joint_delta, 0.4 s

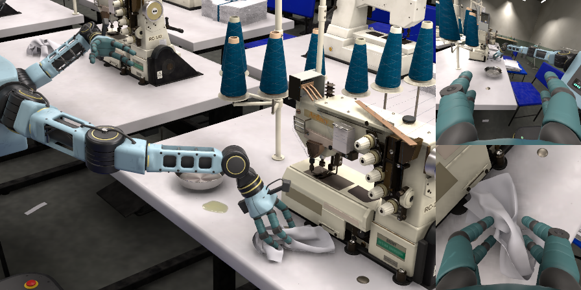R joints 63 76 -64 43 -107 54 -68, 468 -786 792, 34 -43 -84, -79 -61 0, 43, tips 19 -31 131, 19 29 131, -19 29 131, -19 -29 131. L joints 48 26 -19 84 -59 87 -134, 496 72 1016, -18 -98 -8, -96 16 22, 112, tips 19 66 131, 19 -66 131, -19 -66 131, -19 66 131. Torso joints 545. Camera -478 -1786 1691, 54 72 -43, 80 -60 -1

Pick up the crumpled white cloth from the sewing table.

R500500500500500500500484t500509500i500492500m500492500r500508500
